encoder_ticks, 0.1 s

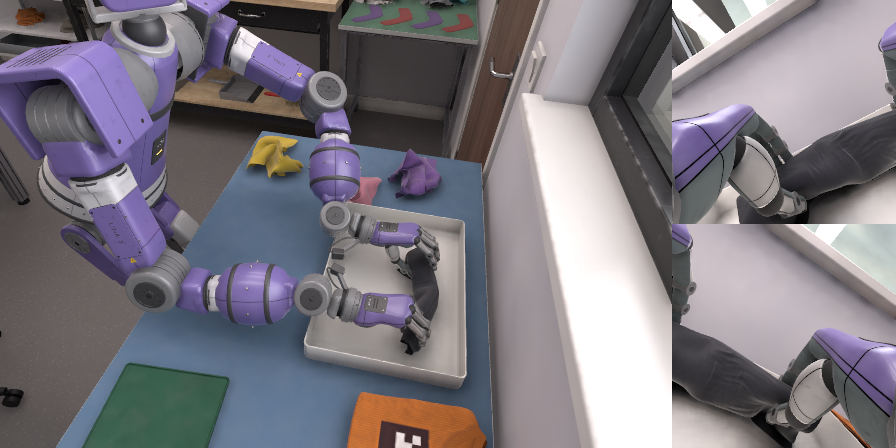R joints 38 12 -12 84 -24 -17 44, 654 -183 48, 70 6 -72, 72 -6 69, 13, tips 15 23 126, 20 52 126, 3 50 127, -13 49 123. L joints 93 10 -115 75 -17 -71 127, 646 -28 56, 69 -8 -72, -73 -7 -68, 38, tips 16 -11 125, 21 -65 126, 4 -63 127, -12 -61 122. Torso joints 432. Base. Camera 578 -669 762, -15 71 -69, 97 23 3
2484,2185,1906,3008,1776,1859,2543,13,15,23,126,20,52,126,3,50,127,-13,49,123,3110,2158,739,2900,1851,1236,3493,38,16,-11,125,21,-65,126,4,-63,127,-12,-61,122,432,0,0,2048

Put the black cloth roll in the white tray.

2478,2187,1905,3018,1780,1850,2543,0,16,51,118,20,37,120,5,41,123,-13,47,122,3111,2161,740,2909,1854,1231,3488,24,16,-36,121,20,-54,123,4,-53,123,-12,-60,121,432,0,0,2048
